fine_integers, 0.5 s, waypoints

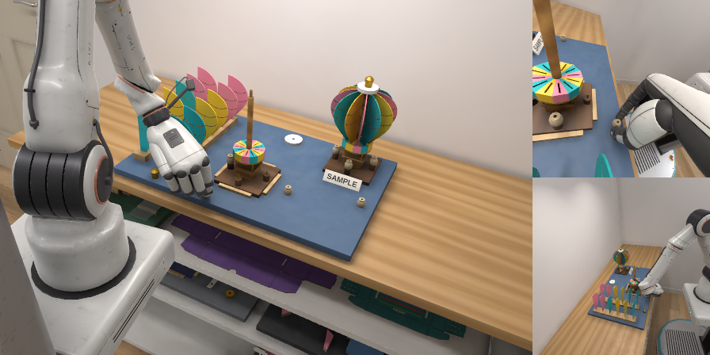R 439 -51 896, 20 -16 -97, -63 -78 0, 5, tips 21 45 176, 23 81 178, 9 62 103, -14 57 92, -30 56 83. Base. Camera -405 -441 1613, 78 21 -59, 30 -95 5
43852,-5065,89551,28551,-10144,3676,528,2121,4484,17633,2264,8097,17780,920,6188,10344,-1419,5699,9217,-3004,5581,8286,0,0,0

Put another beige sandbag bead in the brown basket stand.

43782,-5053,91883,28551,-10143,3678,0,2223,5497,17350,2364,7209,17565,928,6186,9470,-1406,5799,8413,-2973,5789,7612,-10,-23,0
